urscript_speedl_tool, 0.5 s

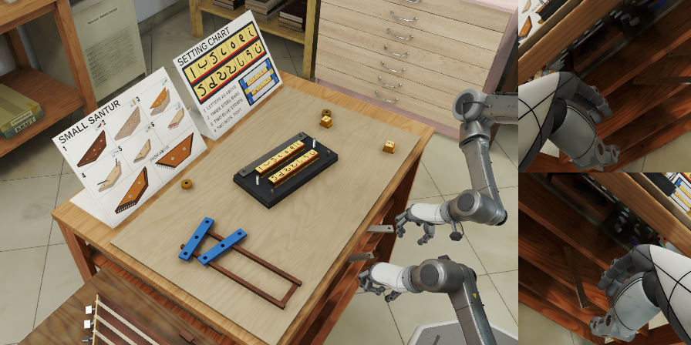R 445 1151 911, -6 100 4, -82 -7 57, 41, tips 14 22 134, 25 79 135, 7 80 135, -11 44 71. L 316 1152 726, -6 100 4, 82 8 -57, 42, tips 14 -22 134, 26 -80 135, 7 -80 135, -11 -43 71. Base. Camera 1843, 0 70 72, 100 0 0

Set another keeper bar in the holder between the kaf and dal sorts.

speedl(in_tool([-0.007, 0.009, 0.037, 0.00, -0.01, 0.14]), a=5) # right
rq_move(177) # right
set_thumb([0.002, 0.019, -0.004]) # right
set_index([0.000, -0.008, -0.002]) # right
set_middle([0.000, -0.008, -0.002]) # right
set_ring([0.000, 0.000, -0.002]) # right
speedl(in_tool([0.009, -0.004, 0.029, 0.01, 0.02, 0.04]), a=5) # left
rq_move(137) # left
set_thumb([0.000, 0.006, 0.000]) # left
set_index([0.000, -0.006, 0.000]) # left
set_middle([0.000, -0.006, 0.000]) # left
set_ring([0.000, 0.000, 0.000]) # left
set_base([0.000, 0.000, 0.000])
